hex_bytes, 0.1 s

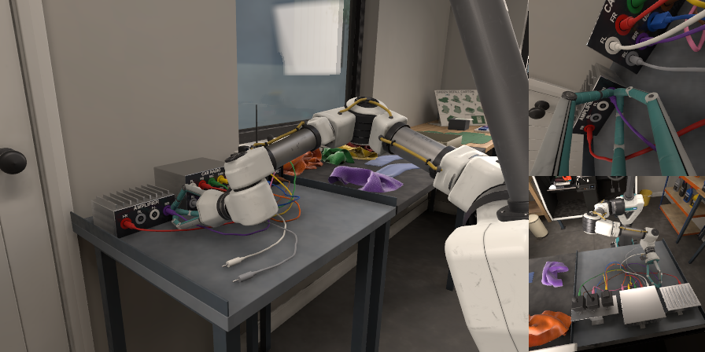R -227 329 860, -71 31 63, 23 95 -21, 4, tips 0 -12 198, 4 -4 199, 4 5 198. Base. Camera 357, 0 26 97, 100 0 0

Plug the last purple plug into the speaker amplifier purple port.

7E07FC7FD800800800E5B8007E380582F8238037C781A807800800800
